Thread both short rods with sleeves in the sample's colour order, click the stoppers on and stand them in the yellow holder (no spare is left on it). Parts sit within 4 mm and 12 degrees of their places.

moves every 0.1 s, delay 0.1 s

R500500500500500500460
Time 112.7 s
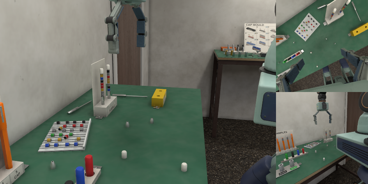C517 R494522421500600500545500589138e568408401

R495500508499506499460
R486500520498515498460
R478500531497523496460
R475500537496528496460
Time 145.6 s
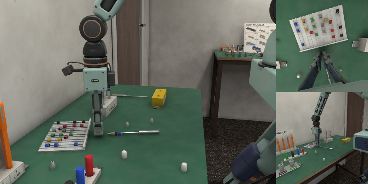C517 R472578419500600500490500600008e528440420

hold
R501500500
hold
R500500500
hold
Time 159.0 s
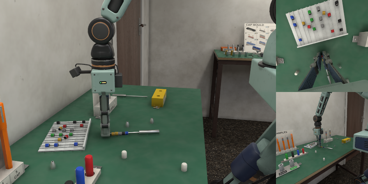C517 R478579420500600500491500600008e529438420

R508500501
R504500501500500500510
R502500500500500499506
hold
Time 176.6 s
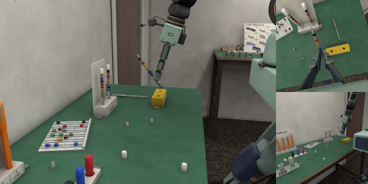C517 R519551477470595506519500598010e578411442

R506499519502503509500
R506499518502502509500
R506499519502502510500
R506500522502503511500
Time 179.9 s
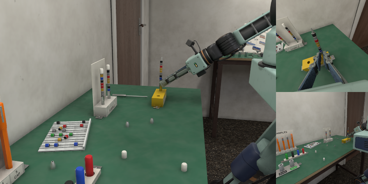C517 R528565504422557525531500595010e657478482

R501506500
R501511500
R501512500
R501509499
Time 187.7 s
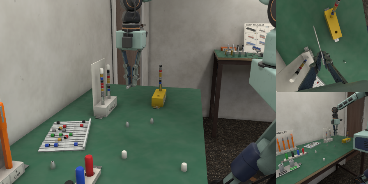C517 R494558477500600500597500476010e574453490

R508498471500469500500
R508499471500468500500
R508499472499468499500
R508499473499469499500e499505503
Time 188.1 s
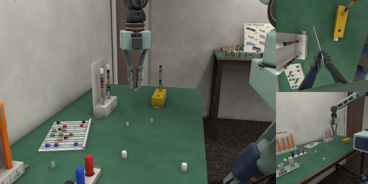C517 R498557464500600501597500523010e575452490

R507499472500469500500e497506502
R507500471500469500500
R507500471499469499500
R506501471499468499500
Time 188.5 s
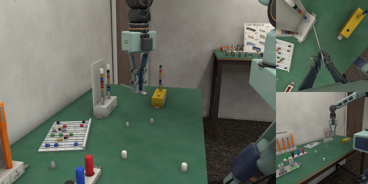C517 R501557452500600501576500565010e574454491

R506502471500469500500
R505503471500469500500
R504506470499469500500e485511499
R503510470499469499500e481514499
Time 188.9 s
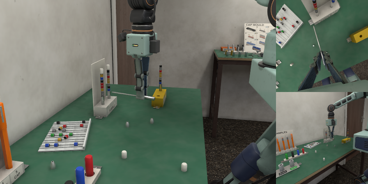C517 R504558439500600501537500593010e569455490

R503515471500472499500e478514497
R503519472500475500500e477514495
R503521476499482500500e480514495
R502520482499489500500e483513495
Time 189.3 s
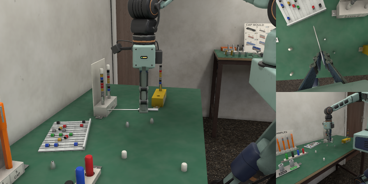C517 R505564428500600500501500600010e560462489

R501514489500495500500e489509497
hold
R500501499
hold
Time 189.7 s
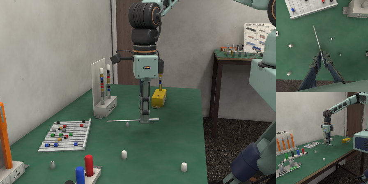C517 R505570423500600500491500600010e555465487

hold
hold
hold
R500511500
R501521500
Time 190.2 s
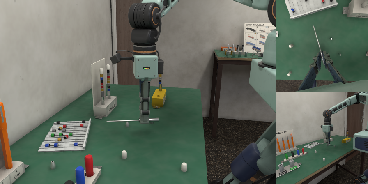C517 R505570423500600500491500600010e554465487

R500523500
R500517500
R500511500
R500506500500500501512
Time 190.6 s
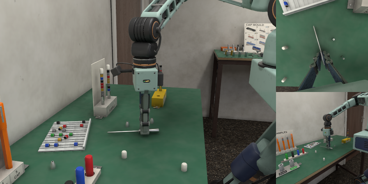C517 R505579423500600500491500600010e552470487

hold
hold
hold
R500503500500500500497
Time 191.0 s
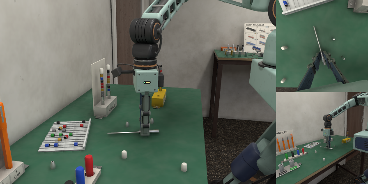C517 R505579423500600500491500600020e551470487

R500503500500500500490
R500503500500500500490
R500503500500500500507
R500502500
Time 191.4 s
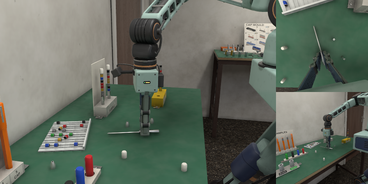C517 R505579423500600500491500600012e551470487

hold
hold
hold
R500495500e503501503
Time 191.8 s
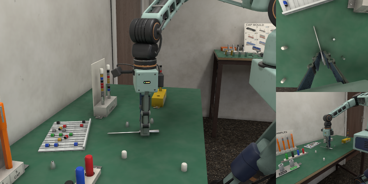C517 R505579423500600500491500600020e551470487

R497488500500500500492e504496502
R484486500e497496497
R468490501500501500500
R456496501
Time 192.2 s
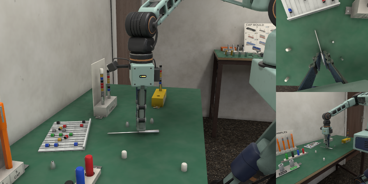C517 R500575423500600500491500600014e551469487

R452499501500501500500
R451500501e476512484
R450500501500501501500e476514483
R449500501e475516481
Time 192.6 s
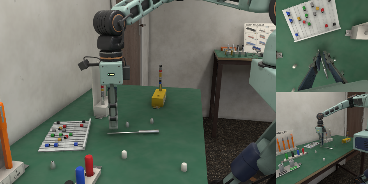C517 R480574424501600500493500600014e542473480

R450500500501501501500
R450500501
R451500501500501501500
R459502501500501501500
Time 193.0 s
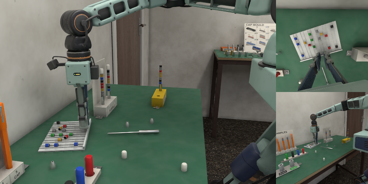C517 R458574424501600500494500600014e530479470

R469504501501501502500
R482504500
R492502500
R498500500500500501500
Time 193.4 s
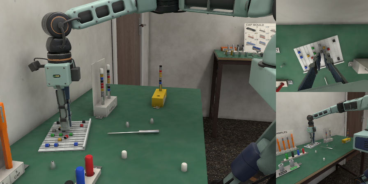C517 R447576424501600500495500600014e523484462

R499500501
hold
hold
hold
R500504500500497500500
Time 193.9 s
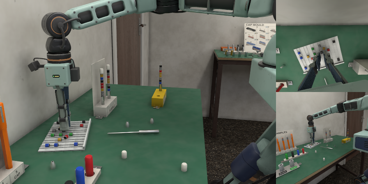C517 R446576424500600500495500600014e523484462

R500507501500495500500
R500508501
R500505501
hold
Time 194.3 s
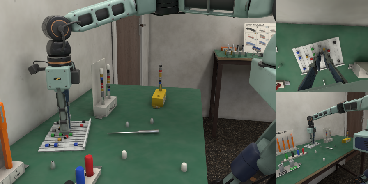C517 R446578424500600500491500600014e523486462

hold
R500502500500500500486
hold
hold
hold
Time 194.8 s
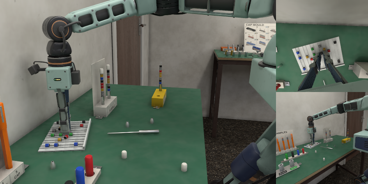C517 R446578424500600500491500600012e523486462

hold
hold
R500498501
R500491501
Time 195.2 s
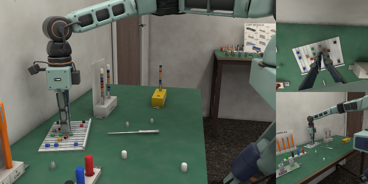C517 R446578424500600500491500600008e523486462

R509486498
R526490495
R540496493e518487523
R548499492e521489525
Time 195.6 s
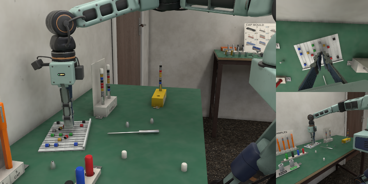C517 R451574423499600500491500600008e526481465

R544504492
R532511494
R519513496
R509508498
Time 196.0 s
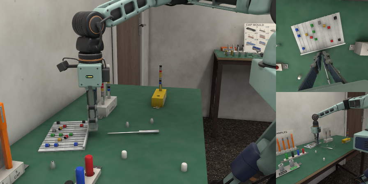C517 R469576420499600500491500600008e534478474

R504503500
R501501500
hold
hold
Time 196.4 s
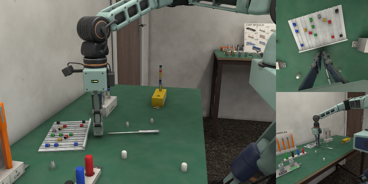C517 R471578420500600500491500600008e534478474

hold
hold
R512502501
R523504502
R522503502
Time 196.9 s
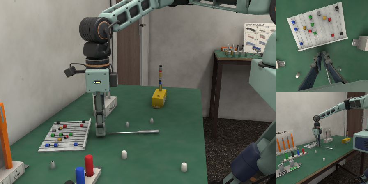C517 R473578420500600500491500600008e535478475

R515501502
R512501501
R512501501
R509501501
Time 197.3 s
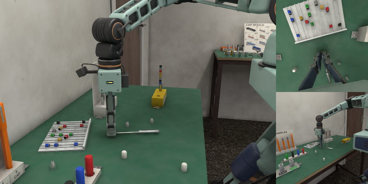C517 R481579421499600500491500600008e539475479

R505501501500500499510
R502501500500500499506
hold
hold
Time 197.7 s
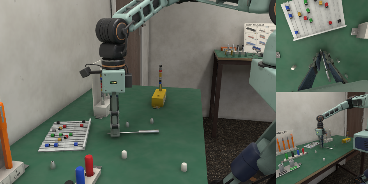C517 R483579421500600500491500600014e540475479

hold
hold
R500492500e502500502
R497485500e502497501
R484487501500498500500
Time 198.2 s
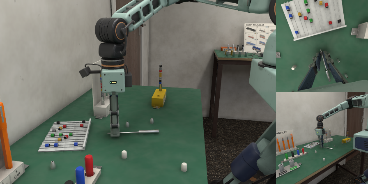C517 R483578421500600500491500600014e540475480

R468492502500496500500
R457496502500495500500
R453498502500494500500
R451500502500494500500
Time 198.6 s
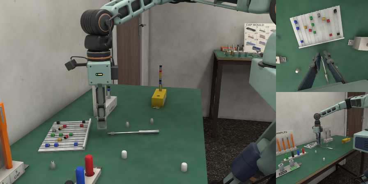C517 R471574422500600500486500599014e535476475

R451501503501495501500
R451501502501495501500
R452500502501495501500
R460502502500495501500
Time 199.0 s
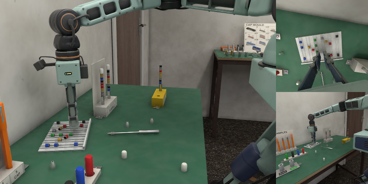C517 R450573423501600500478501597014e525482463

R470504502501496502500
R483504501501498502500
R492502500
hold
